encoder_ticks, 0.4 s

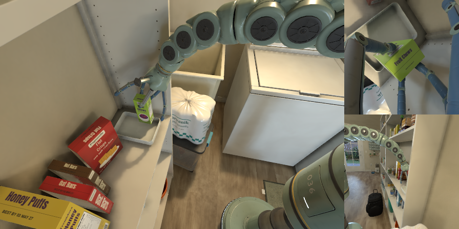R joints 34 23 -10 10 20 14 67, 751 -209 177, 50 -2 -87, -3 -100 0, 38, tips 0 -27 191, 103 -34 189, 14 20 191, -14 20 191, -103 -33 189. Torso joints 364. Camera 517 240 676, 15 -62 -77, -97 -22 -1
2433,2307,1935,2164,2271,2205,2810,38,0,-27,191,103,-34,189,14,20,191,-14,20,191,-103,-33,189,364

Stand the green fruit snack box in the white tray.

2438,2316,1934,2166,2290,2195,2775,23,0,-3,182,103,-34,190,5,3,185,-5,3,185,-104,-34,189,364
